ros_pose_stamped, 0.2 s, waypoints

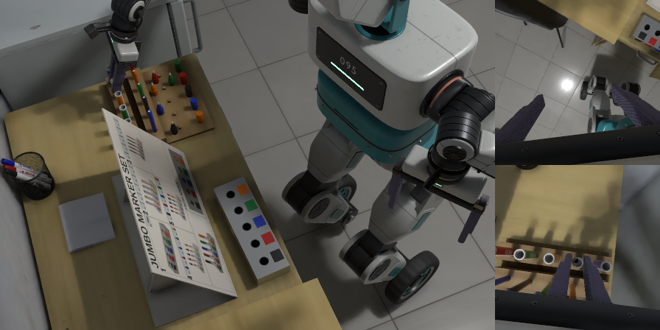R 466 -520 87, 33 -10 -94, -30 -96 0, 22. L 249 330 306, 0 0 -100, 33 -94 0, 128. Base. Camera 820 625 1398, -30 -46 -84, -79 61 -6
right_pose: {position: {x: 0.4659, y: -0.5201, z: 0.0867}, orientation: {x: 0.974, y: -0.147, z: 0.171, w: 0.026}}
right_gripper: {position: 0.0216}
left_pose: {position: {x: 0.2487, y: 0.3302, z: 0.3057}, orientation: {x: 0.986, y: 0.168, z: 0.001, w: 0.002}}
left_gripper: {position: 0.1280}
base: {forward: 0.0000, left: 0.0000, turn_left: 0.000}

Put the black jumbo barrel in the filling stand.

right_pose: {position: {x: 0.4660, y: -0.5200, z: 0.0868}, orientation: {x: 0.974, y: -0.147, z: 0.171, w: 0.026}}
right_gripper: {position: 0.0000}
base: {forward: 0.0000, left: 0.0001, turn_left: 0.000}
